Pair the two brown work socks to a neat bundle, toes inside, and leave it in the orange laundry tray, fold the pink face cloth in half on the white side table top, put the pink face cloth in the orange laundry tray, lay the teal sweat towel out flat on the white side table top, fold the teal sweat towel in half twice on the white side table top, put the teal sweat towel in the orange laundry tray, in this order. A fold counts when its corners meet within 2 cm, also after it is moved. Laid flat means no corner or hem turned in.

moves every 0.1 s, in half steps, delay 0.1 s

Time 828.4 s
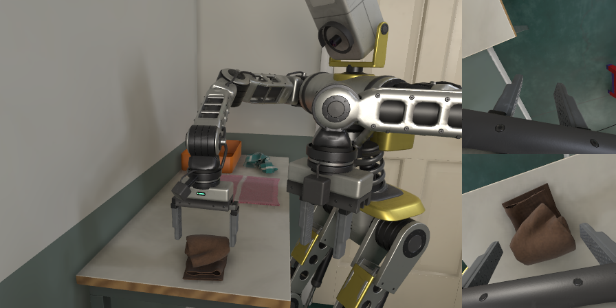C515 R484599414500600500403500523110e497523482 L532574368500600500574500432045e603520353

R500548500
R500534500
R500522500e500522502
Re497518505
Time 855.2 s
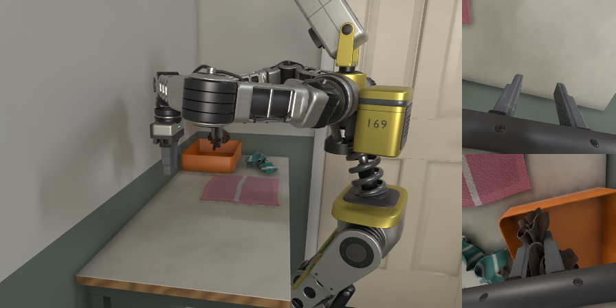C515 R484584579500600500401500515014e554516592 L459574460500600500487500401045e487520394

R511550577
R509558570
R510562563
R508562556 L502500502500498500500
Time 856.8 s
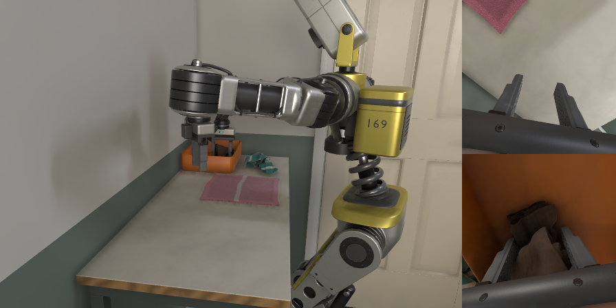C515 R488604608500600500401500515061e556529595 L477576476500600500546500411045e480517404

R510408481 L540504534502462500500
R518426463500502500497 L540506534500462500497
R529452436 L538504534500462500500
R539474418500500500496 L539504536500462500500
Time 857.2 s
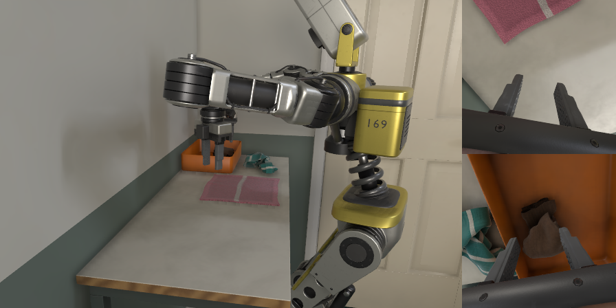C515 R490586604500600500401500515057e561518598 L486577483500600500568500427042e476514412

R544488404 L538506534502462500500
R547494399498500498496 L538506534502462500500e489484550
R547496397 L538506534500462500500e487484554
R547494397500500500496 L538504534500464500500e490486556
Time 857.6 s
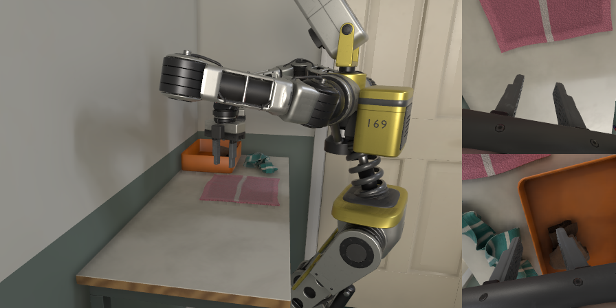C515 R498582587500600501401499515049e568513601 L493578490500600500584500446042e473512423

R545494398 L538504534500464500500e490494556
R544496402498502500497 L538504533500464500500e491496553
R537496416 L533504529502468500500e496494546
R529496436 L524504523502476500500
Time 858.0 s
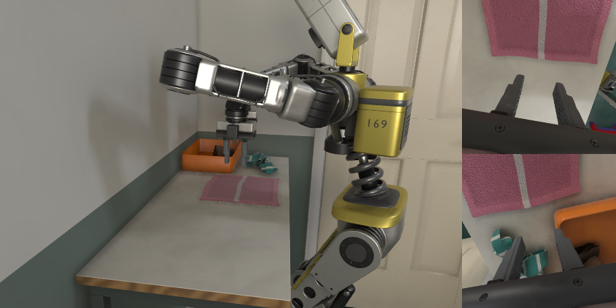C515 R509580563499600501401499516042e569508600 L502579498500600500596500473042e471510435

R516498464500500498500 L513502511500486500500
hold
hold
hold
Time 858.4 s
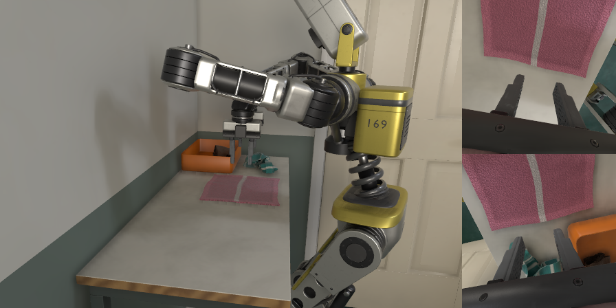C515 R513580554500600500401500516042e567507599 L506580501500600500599500484042e471509440

hold
R500522500 L500522498
R502548500500498500500e492516500 L499548496
R502572500e485528499 L499572496
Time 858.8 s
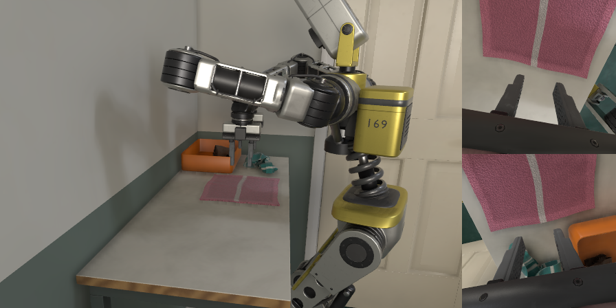C515 R513583554500600500401500516042e566508599 L505583501500600500599500484042e471510440

R502584500e484538500 L499584494
R502588500e484546500 L499588496
R502584500e483544496 L499584496
R500570502 L502570498
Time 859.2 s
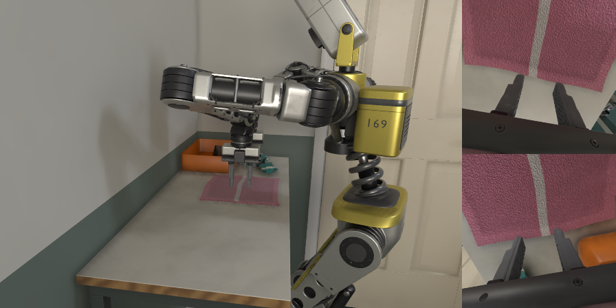C515 R513601554500600500401500515042e563516599 L505601500500600500599500484042e469519443

R500554502 L500554498
R500534500 L500534500
R500520500 L500520500
R502510500
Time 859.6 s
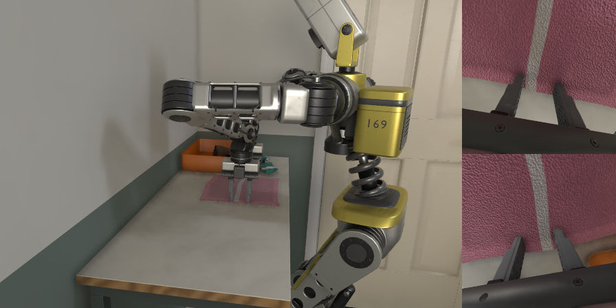C515 R513610555500600500401500516042e561522598 L505610500499600500599501484042e469526445

R502510500500500500492 L500508500500498498490
L500508500500498498490
hold
hold
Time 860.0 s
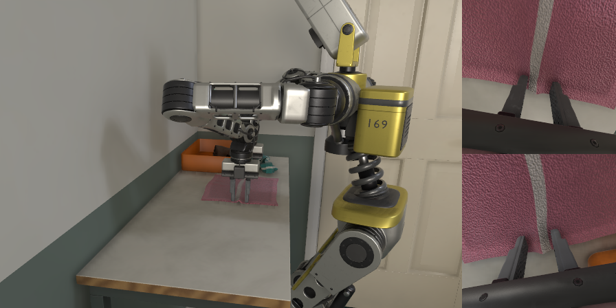C515 R513610555499600501401499516034e560522598 L505610500500600500599500485032e469527444

R502510500500500498490 L500508500500500500490
R500510500500500498490
R500510500498500498497 L500508498500500500497
hold
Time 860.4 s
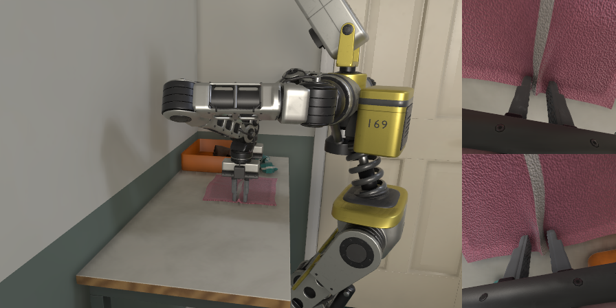C515 R513610554500600501401500516024e560522598 L505610500499600501599501485022e469527444

R502510502500500500500
L500508498498500498500
hold
hold
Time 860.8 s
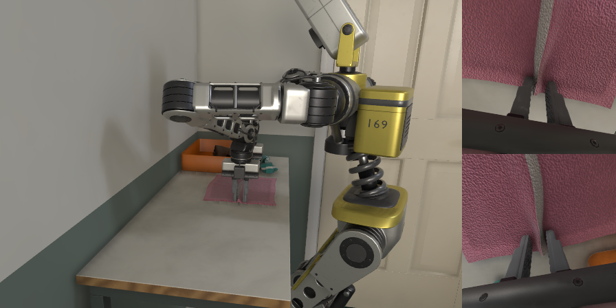C515 R513610554499600500401499516021e561522598 L505610500500600500599500485020e469527444

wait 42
R502510502500500498490 L500508498500500500490
R502510502500500498490
R502510502500500500497
L500508498498500498497
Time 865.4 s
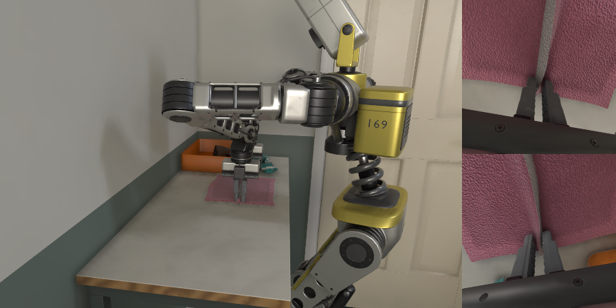C515 R513610554500600500401500516009e561522598 L505610500499600501599501485010e469527444

hold
hold
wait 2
R498500500500500500500 L498500500500500500500
L498500500500500500505
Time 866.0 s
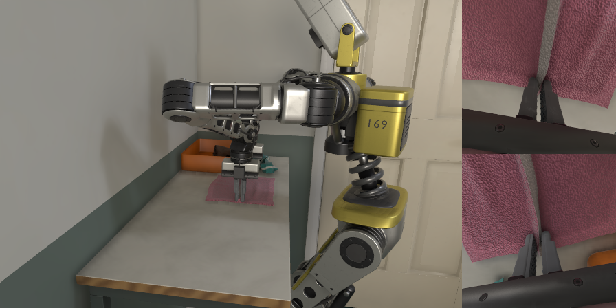C515 R513610554499600500401499516009e561522598 L505610500500600500599500485007e469527444

R500502500500500500497 L500502500500500500503
hold
hold
R502504502500500498495 L500504500500500498495
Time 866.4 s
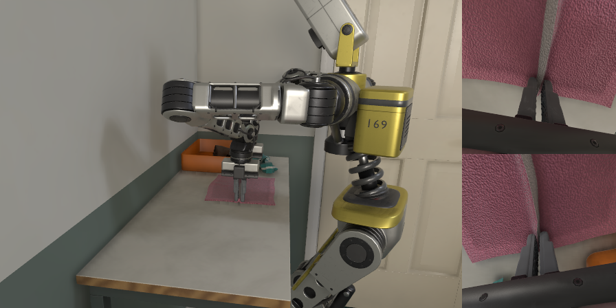C515 R513610554499600500401499516005e561522598 L505610500499600501599501485008e469526444

R502506502
L502506500
R502508502
R502510502 L502508498
R504512501500500498500 L502510498498500498500
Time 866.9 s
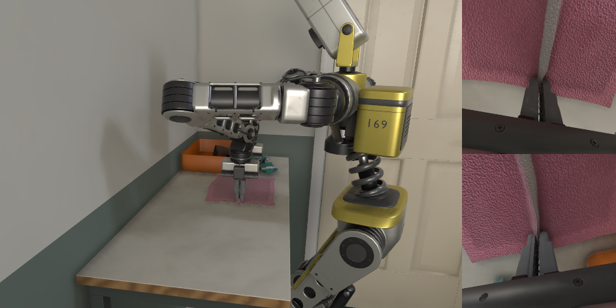C515 R513610554499600500401499516004e561522598 L505610500500600501599500485004e469527444

hold
R505514503 L502512498
hold
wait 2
R505488503 L502486498
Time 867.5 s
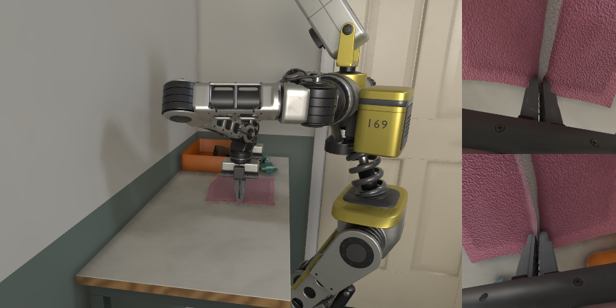C515 R513610554499600500401499516004e561522598 L505610500500600501599500484004e469527444

R505458503 L502456498
R500424500 L500422500
R500400500 L502402500
R500394500 L500396500e509436484
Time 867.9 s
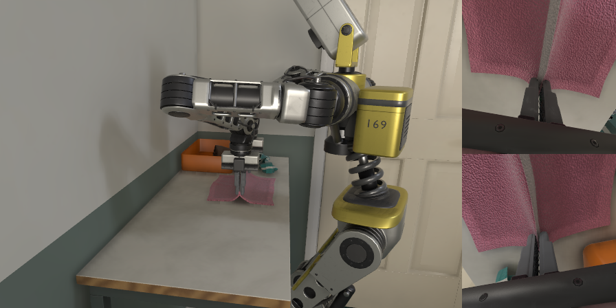C515 R513602555500600500401500516004e563518599 L505602500500600500599500485004e469522442

R500398500 L500398500
R500412500e516452497 L500412500
R500432500 L500434500
R500464500 L500464500
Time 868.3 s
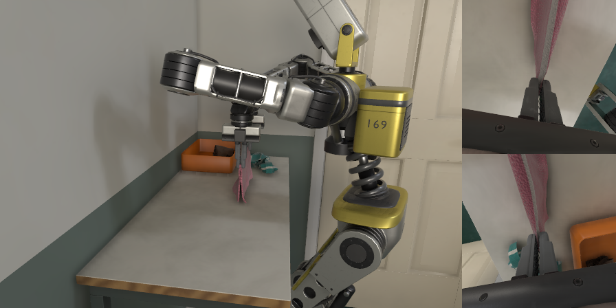C515 R514581555500600500401500516004e567507599 L505581500500600500599500485004e471510438

R500490502 L500488500
hold
R498500500
hold
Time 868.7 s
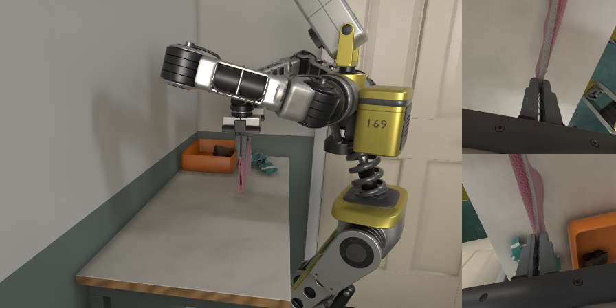C515 R514576555500600500401500516004e568505599 L505576500501600500599499485004e471508437

hold
hold
L500502500
hold
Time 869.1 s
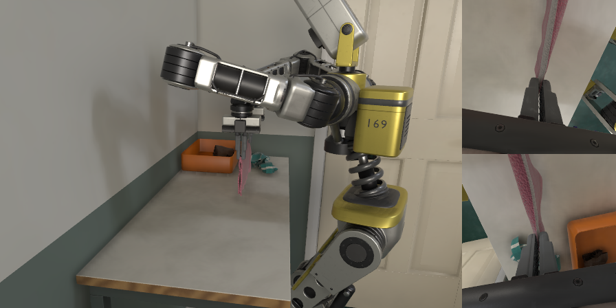C515 R513576555500600500401500516004e568505599 L505576500501600500599499485004e471508437

hold
hold
hold
hold
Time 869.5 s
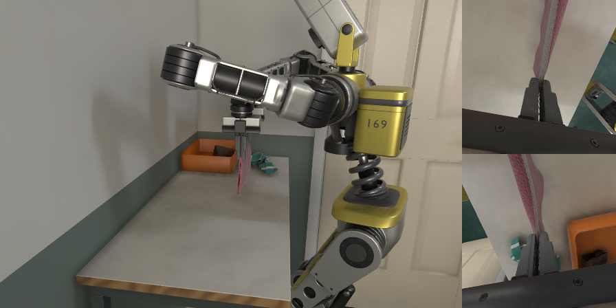C515 R513576555500600500401500516004e568505599 L505576500500600500599499485004e471508437

hold
hold
hold
hold
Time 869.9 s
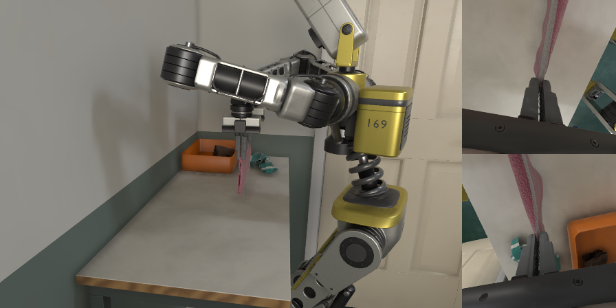C515 R513576555500600500401500516004e568505599 L505576500501600500599499485004e471508437

R496502501 L496502499
R478514503 L476512503
R454528506 L454526506
R433544511 L434544509
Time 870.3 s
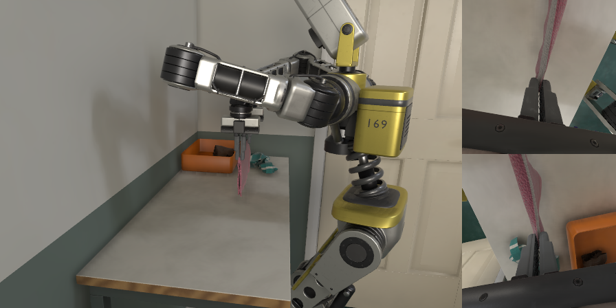C515 R512577555500600500401500516004e567506599 L504577500500600500599500485004e471509437

R423556513 L421556512
R419566512 L417566512
R419572512 L419572512
R421574512 L421574512e495530507
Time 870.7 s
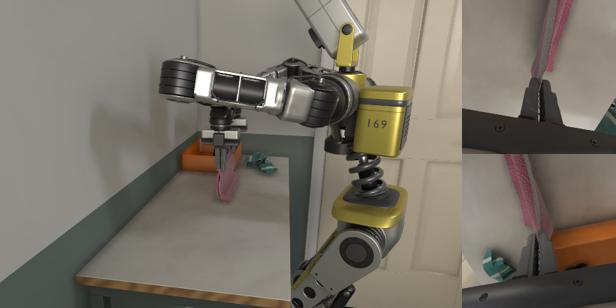C515 R496588557500600500401501516004e556514593 L488588502501600499599499485004e470516435

R423574513 L423574511
R427568512 L427568512
R433560511 L435560510
R448544507 L448544507
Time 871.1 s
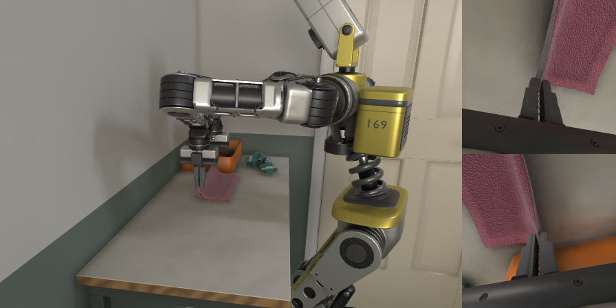C515 R480603560501600499401501516004e545526583 L472604505501600499599499485004e469523438

R462528506500500500510 L462528506500500502510
R476514503500500500504 L476512503500500502504
R484508503500500500506 L484506502500500500514
R484504503 L484502503
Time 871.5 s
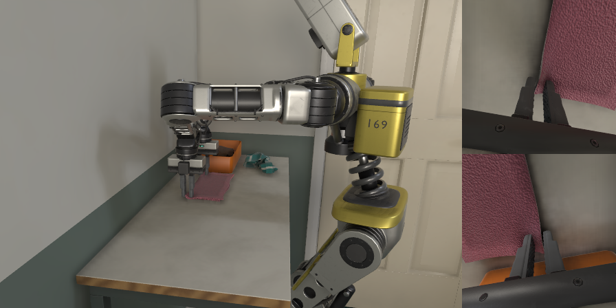C515 R472610561501600499401501516006e539533574 L463610506501600500599499484007e469527440

R480500504502500502518 L482500504500500500515
R478486503 L480484504
R480468502500500500504 L482466504500500502504
R492442500 L493442504
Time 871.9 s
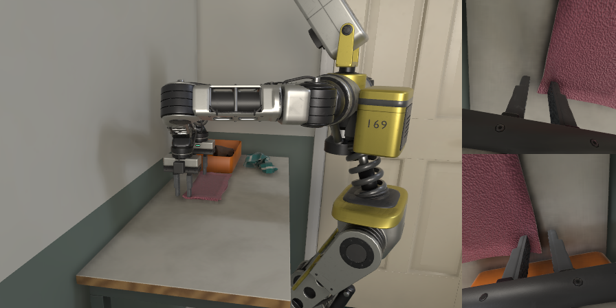C515 R468609562501600500401501516026e537534570 L460609507501600500599499484027e469527440

R509424496500500500503 L511426504500500500503
R532420489 L533418503
R547426483e534430552 L550424503
R549438483e535442546 L554438502
